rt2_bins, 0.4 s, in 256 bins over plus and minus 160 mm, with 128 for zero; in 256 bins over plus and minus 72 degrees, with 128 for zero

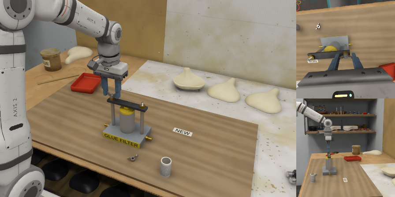R 493 -19 182, 1 0 -100, 2 100 0, 39. Base. Camera -181 -424 657, 79 31 -54, 38 -92 3

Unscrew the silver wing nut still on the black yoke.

0 127 128 129 128 128 189 186 128 128 128
